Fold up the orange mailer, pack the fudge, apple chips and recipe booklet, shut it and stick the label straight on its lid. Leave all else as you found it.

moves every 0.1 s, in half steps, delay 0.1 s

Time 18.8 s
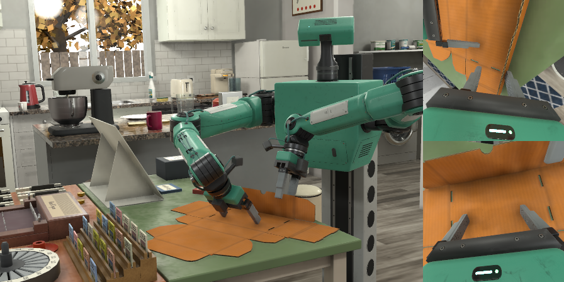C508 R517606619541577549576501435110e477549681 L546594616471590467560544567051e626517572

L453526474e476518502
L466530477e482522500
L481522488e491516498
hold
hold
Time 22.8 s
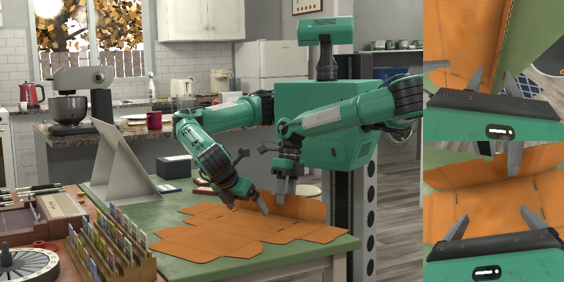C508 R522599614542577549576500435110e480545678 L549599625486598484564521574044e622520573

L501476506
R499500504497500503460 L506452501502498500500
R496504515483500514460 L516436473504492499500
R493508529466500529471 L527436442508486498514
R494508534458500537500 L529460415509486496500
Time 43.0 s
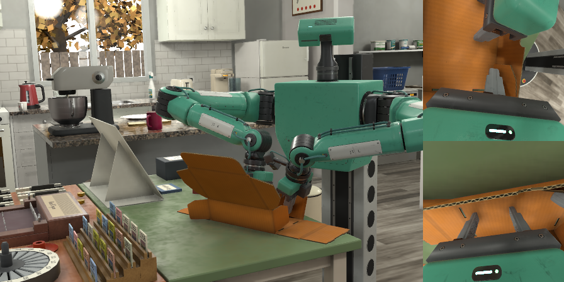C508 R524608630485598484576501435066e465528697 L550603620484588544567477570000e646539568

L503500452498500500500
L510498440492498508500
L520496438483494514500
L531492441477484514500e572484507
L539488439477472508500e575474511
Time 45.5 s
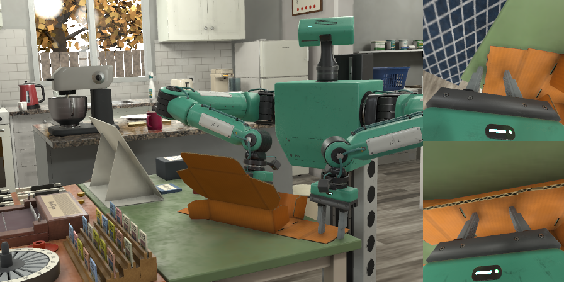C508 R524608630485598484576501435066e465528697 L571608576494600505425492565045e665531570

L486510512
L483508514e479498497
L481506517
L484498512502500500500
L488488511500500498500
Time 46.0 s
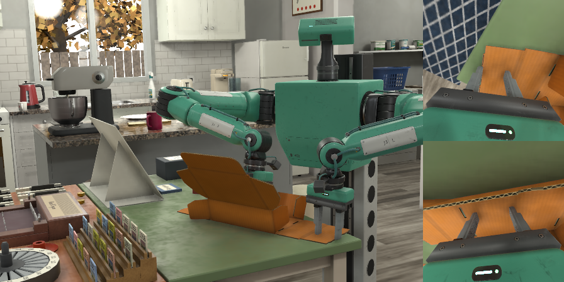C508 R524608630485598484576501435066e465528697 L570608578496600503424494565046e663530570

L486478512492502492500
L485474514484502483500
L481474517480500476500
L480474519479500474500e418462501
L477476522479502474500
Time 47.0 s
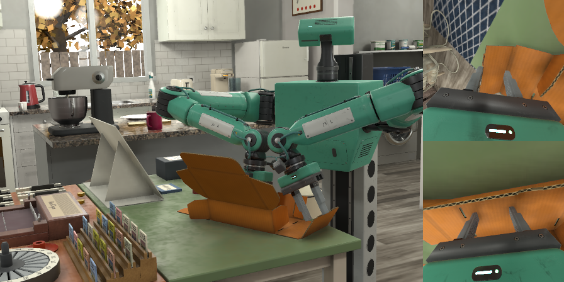C508 R524608630485598484576501435066e465528697 L563596584537588468434548557045e626516573

L500486500514500515500
L524480480525504529500
L526480479536520537500e634512486
L513488493538534536500
L501494498522524523500
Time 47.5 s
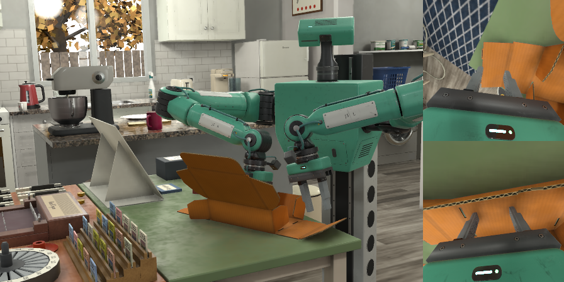C508 R524608630485598484576501435066e465528697 L566591582511599487435517574044e649518570

L498498499508508508500
L496500501
hold
hold
hold
L499498502516520517500
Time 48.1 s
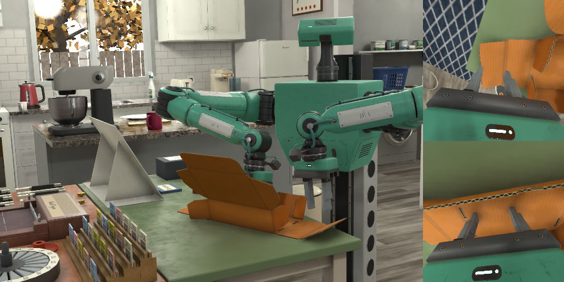C508 R524608630485598484576501435066e465528697 L566591581507599491437512577044e652520570

L496498507530544532524
L490506517521564528500
L476516528502582518500e503518497
L462526538488592511500e468510493
R498532500 L458534541484592510500e461510493
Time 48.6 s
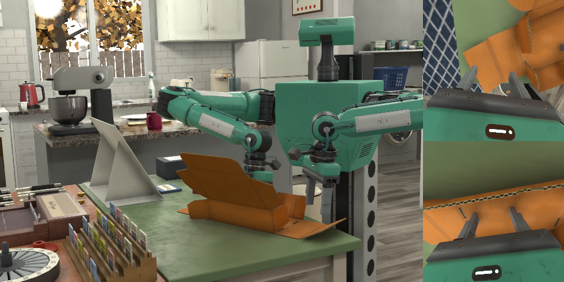C508 R524608630485598484576501435066e465528697 L562593586488599505487493599068e659526570

R497508503 L468552539491576513500
R490480509500500498467 L480562528499556515500
R460458522503500495500e475474549 L492554516503530512500
R431448539507498494460 L500538510
R411456548506486492460 L502532508
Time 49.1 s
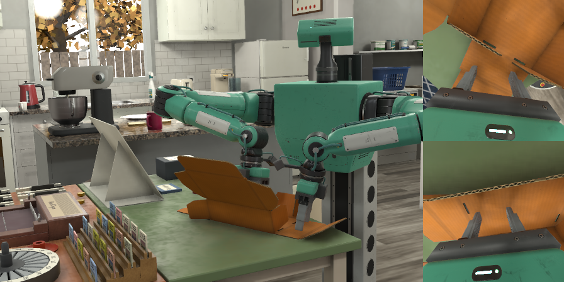C508 R520604632487598486576501435043e463525702 L556606593481598508539499592068e656533569

R404468546503470489476 L501532506
R401472540501450487500 L501534504
R404474538499434486500e473514609
R408478528496426484500e480518597
R413482515490424486500e487526575
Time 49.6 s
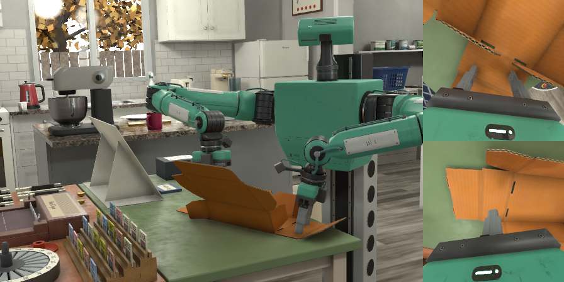C508 R495594644503599487594493466000e452525732 L556607593480598508539500592068e656534569

R425490489472422488500e490540562
R438496466455420486500e493552547
R446500454449420484500e496556526
R449502451447424484500
R456502455452434487500
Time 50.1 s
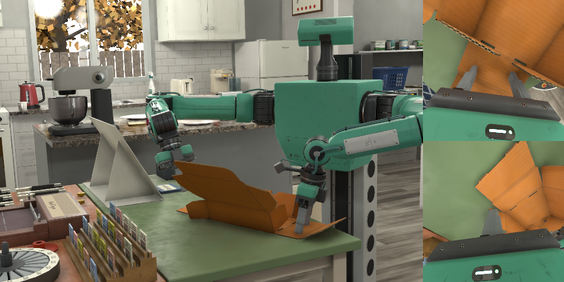C508 R476591640532590471589482542000e450537747 L556607593481598508539500592068e656534569

R465502465460446489500
R480500478476466494500
R494500491489486498500
hold
hold
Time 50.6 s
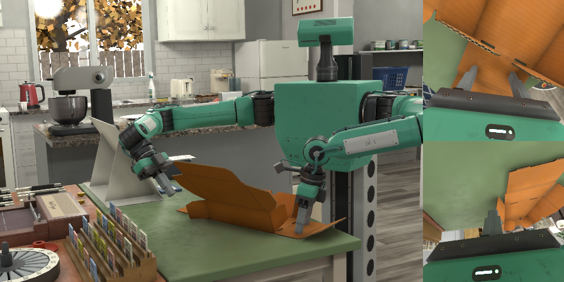C508 R468591632554576464563492578000e450547744 L556607593481598508539500592068e656534569

hold
hold
R500500498
R501502496
R501502496
hold
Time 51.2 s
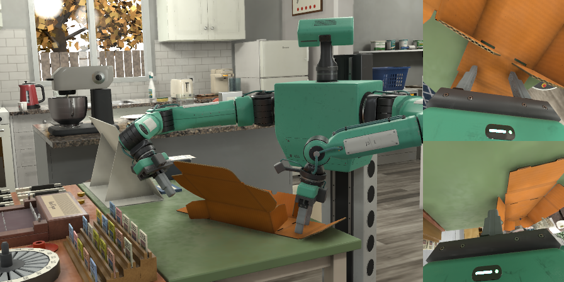C508 R468591632553576464563493577000e450547743 L556607593481598508539500592068e656534569

hold
R500502498
R498516492
R494534485502500500500e503510477
R493550479e504514472
R497556472
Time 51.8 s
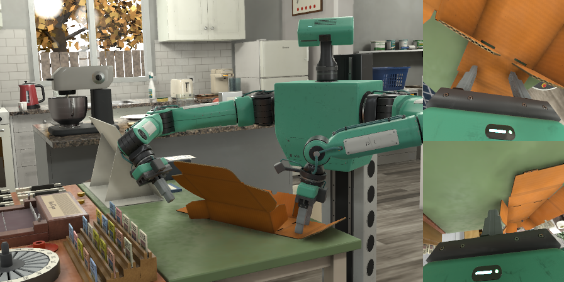C508 R467596629554577464563492577000e450549741 L556607593481598508539500592068e656534569

R539544449
R576530440
R572506483e503498485
R545490541501500504500e493486539
R534484566502502516500e489468556
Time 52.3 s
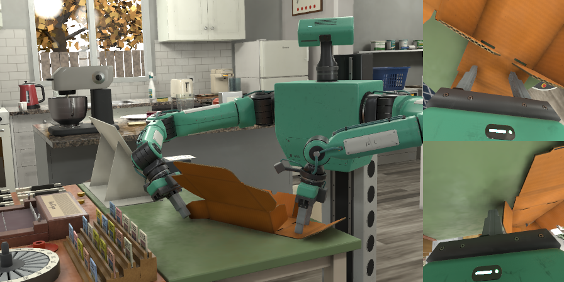C508 R480604622553577465563492577000e452553732 L556607593480598508539500592068e656534569

R543486560505504528500
R555486538502504526500
R559488521496504519500
R551492506489508530500
R542496496481512542500
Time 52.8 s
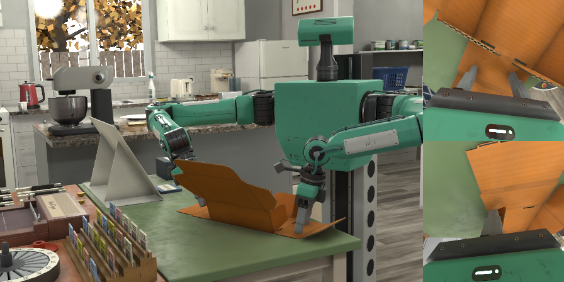C508 R493601634534586462567507574000e450544743 L556607593481598508539500592068e656534569

R543494483480510538500
R544496471484508529500
R540502451491504514500e508496432
R534508436497502505500e512498423
R520510438
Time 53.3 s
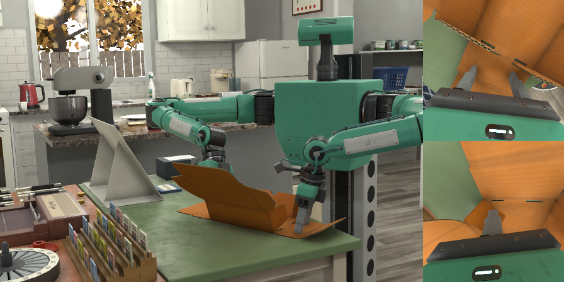C508 R504600626508585449566534567000e451540733 L556607593481598508540500592068e656534569

R507510451
R500506473
hold
hold
hold
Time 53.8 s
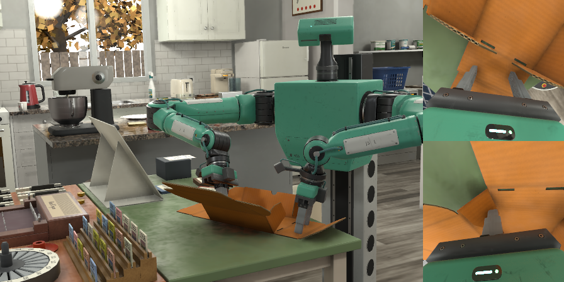C508 R505602617507585449566534566000e453540723 L556607593480598508540500592068e656534569

hold
hold
R498502500
hold
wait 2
R496494526
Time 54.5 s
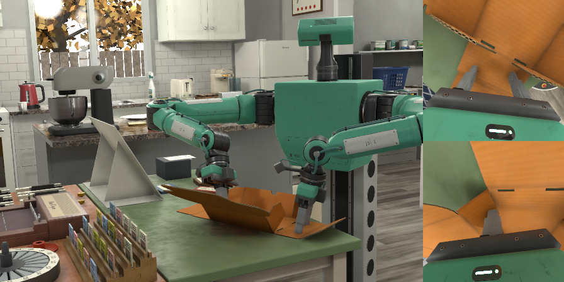C508 R505602617508585448566534566000e453541723 L556607593480598508540500592068e656534569

R488486552501500498500
R473486566508494482500
R460490573514490466500
R460486582520490464500
R471482591524490470500
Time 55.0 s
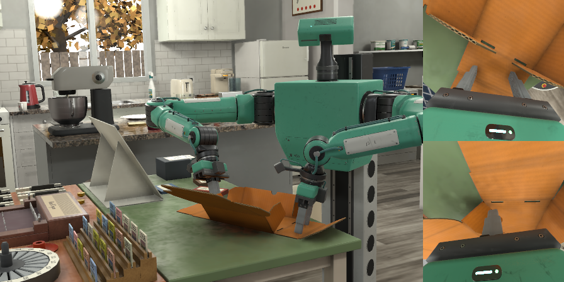C508 R500599631520586454568522570000e450540739 L556607593480598508539500592068e656534569

R488484595520492479500e499496581
R501488598511494487500e502492584
R514492600
R525496597
R542502589
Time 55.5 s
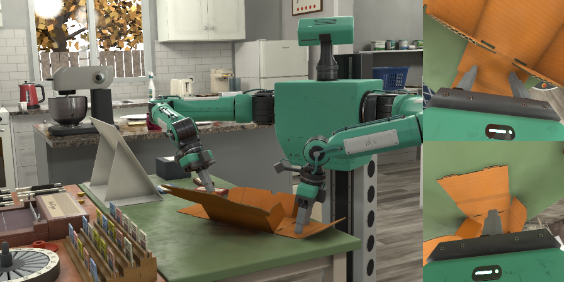C508 R499596660538586467565500576000e451540769 L556607593481598508539500592068e656534569

R555514573
R565528532
R562536485502500500500e489506445
R524530445
R481516422502500500500
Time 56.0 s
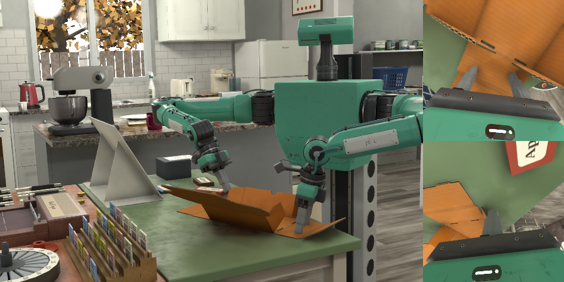C508 R513602669538587468565500576000e451542766 L556607593481598508539500592068e656534569

R467506413506498499500
R475504413513496495500
R502508415528492489500e499496369
R529506425538490487500
R558498443527494491500
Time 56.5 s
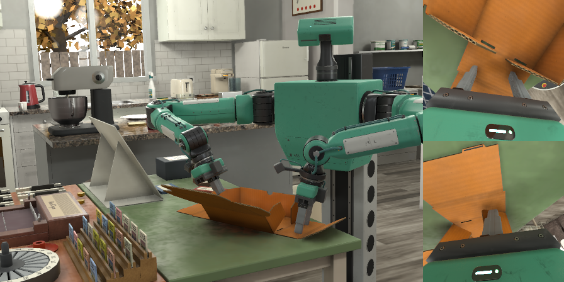C508 R508603649543588480562488577000e450542744 L556607593481598508539500592068e656534569

R577496461
R575498486
R559498504e505494478
R531500507
R506500501
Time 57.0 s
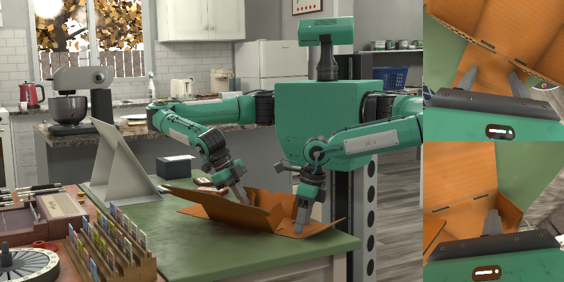C508 R524603641546588491560476577000e453542724 L556607593480598508539500592068e656534569

R477502497
R450500496498500500500
R435496505490502509500
R433492514480506519500
R435480514481506525500e491468556
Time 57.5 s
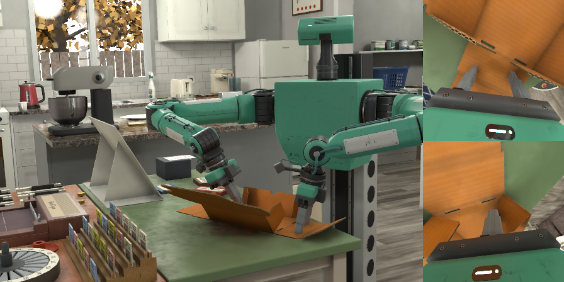C508 R517603641544589488561481577000e451541729 L556607593480598508539500592068e656534569

R440466508491504529540
R451448493508502535540
R462436480523502538540
R482438478526500533540
R500452484523500525540
